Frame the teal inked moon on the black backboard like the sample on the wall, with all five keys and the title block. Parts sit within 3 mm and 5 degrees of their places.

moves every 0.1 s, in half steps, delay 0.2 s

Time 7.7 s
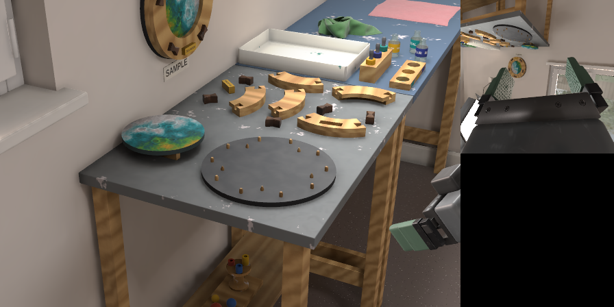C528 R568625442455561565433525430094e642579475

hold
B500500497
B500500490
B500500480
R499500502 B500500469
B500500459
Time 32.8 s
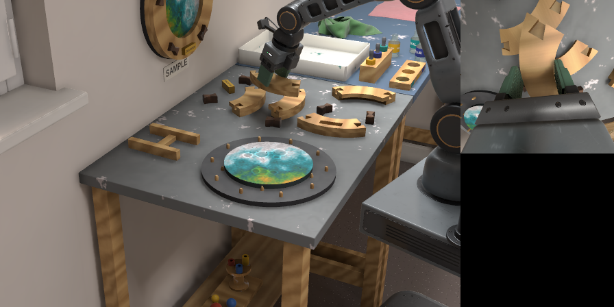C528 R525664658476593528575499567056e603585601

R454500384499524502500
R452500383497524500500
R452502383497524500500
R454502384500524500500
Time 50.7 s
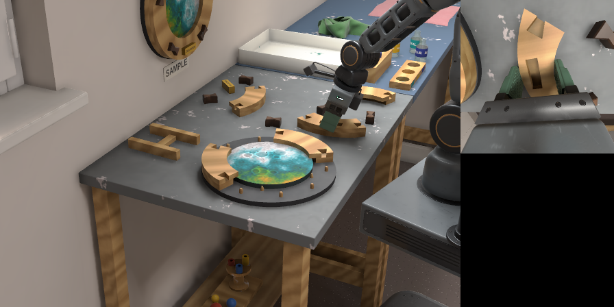C528 R563680633472595510533500594056e628578585

R485434432500458500500
R480454405500442500500
R477474390498434499500
R478486386497430500500
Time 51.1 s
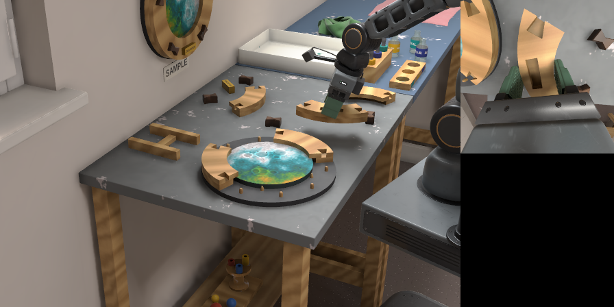C528 R561667621470595503506499600056e638579578

R478496383497428500500
R478500383499428502500
R478502383500428500500
R478504383500428500500
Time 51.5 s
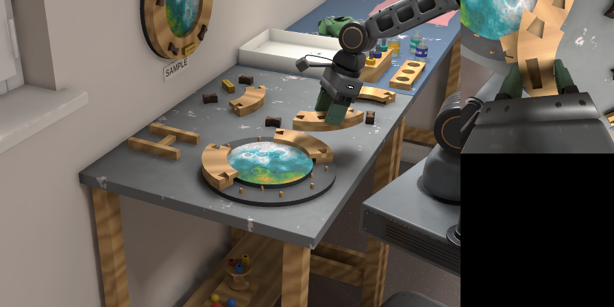C528 R556665600472595489463500593056e642579580

R480508387500430500500
R480510393497436500500
R485514416497450500500
R491518444497464500500
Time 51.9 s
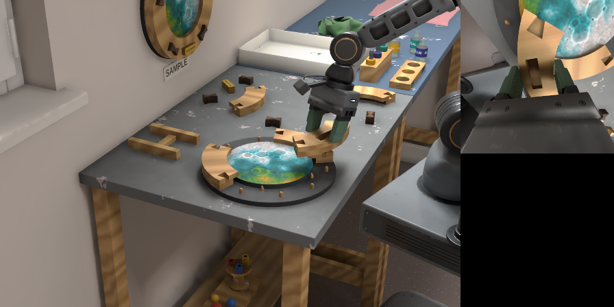C528 R552666574482595477420499560056e636579584

R495522471500480500500
R497522490
R500516500500500500500
R502508501
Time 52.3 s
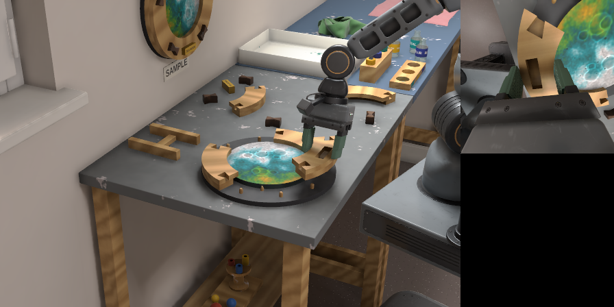C528 R550670567486595474411500546056e629578584

hold
hold
hold
R499508502
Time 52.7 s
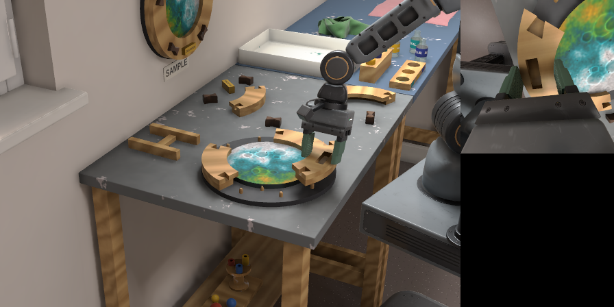C528 R550672567486595473411500546056e629578584

R499516502
R496518502
R496514502
R496510502
R500510500
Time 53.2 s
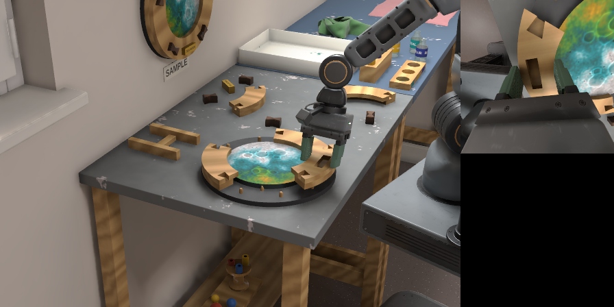C528 R550675567486595473411500546056e626578584

R502510501
R502512501
R500514500
R500516500
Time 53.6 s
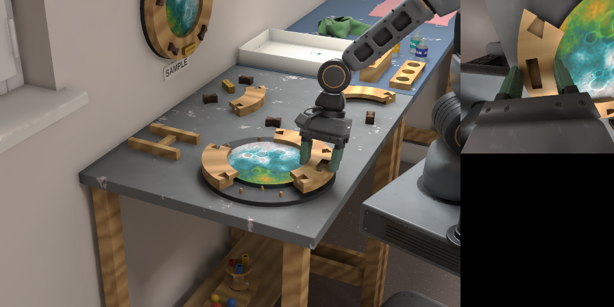C528 R550677567486595473411500546056e624578584

R500510500
hold
hold
R500502500500500500510
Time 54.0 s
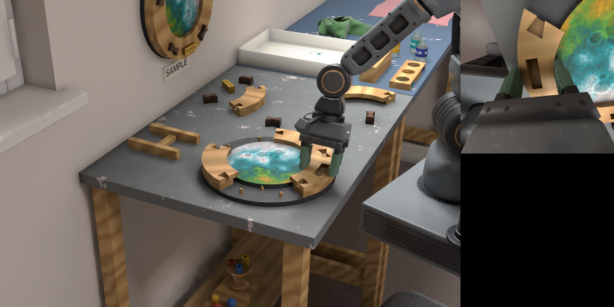C528 R550679567486595473411500546056e623578584

R500500500
hold
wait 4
R500484500
R500470503
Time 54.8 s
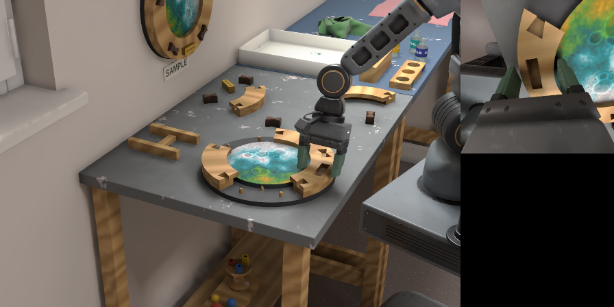C528 R550679567486595473411500546066e623578584

R495466519
R486472540500500500504
R475478570500498500500
R467482596497498500500
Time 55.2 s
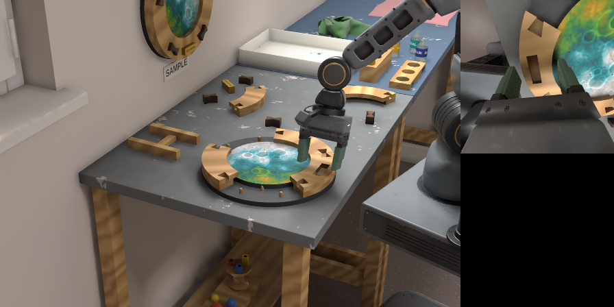C528 R548673571486595473411500546066e626578584

R462488613497498500500
R460492619
R460494619500498500500
R460498619500496500500
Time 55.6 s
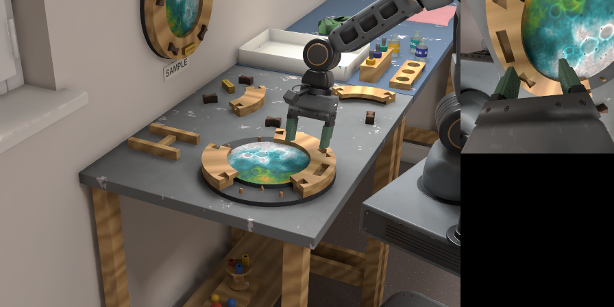C528 R541670592486595471411501545070e618579587

R461500620
R460500621499498502500
R459500620499498502500
R460502619
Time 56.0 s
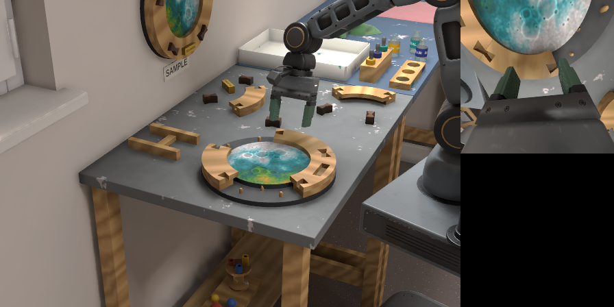C528 R534669614487594470410501543070e606583596

R460504619500498500500
R460504621499498502500
R459504620499498502500
R460506619
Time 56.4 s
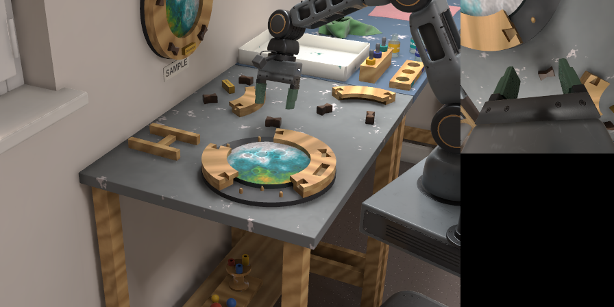C528 R526670639487594468409501541070e595591610

R459508616500498500500
R462512610
R471514585499498502500
R480518558
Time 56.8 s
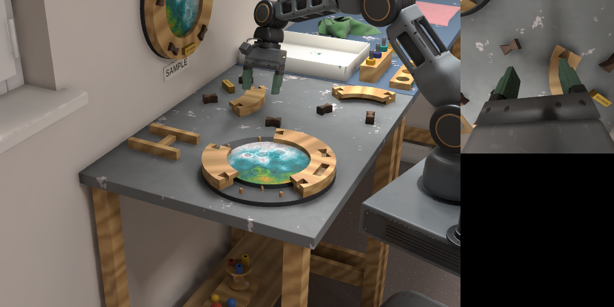C528 R517671666487593467408501540070e585607625

R489520527
R494522508
R497516500
R500510500
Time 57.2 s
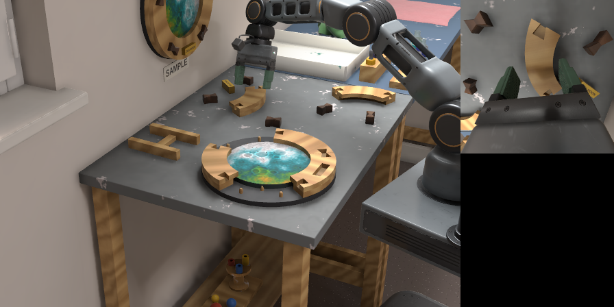C528 R515674673487593466408501539070e581616631

hold
hold
hold
hold
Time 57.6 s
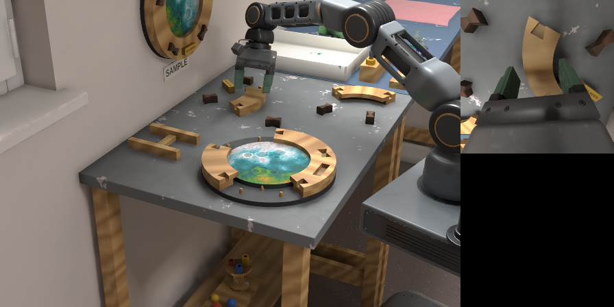C528 R515676673486593466408501539070e581616631

R498514499
R498526499
R500530500
R500522500
hold
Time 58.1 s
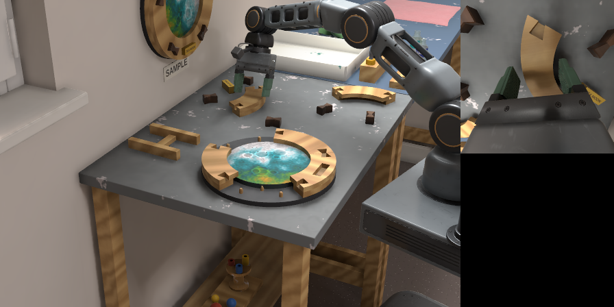C528 R515681673486593467408501539070e581617631

R500504500
hold
R500500500500500500474
hold
R500502500
